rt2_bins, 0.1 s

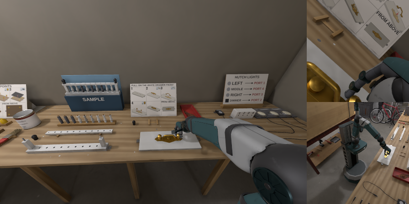R 527 121 904, 0 0 -100, 98 22 0, 3, tips 1 33 124, 28 56 125, 7 45 69. Base. Head 12 31. Camera 28 191 1451, 84 17 -52, 20 -98 0

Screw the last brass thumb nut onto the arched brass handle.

0 128 128 128 128 128 128 255 128 128 128 127 129 128 128 128 128 128 128 128 128 128
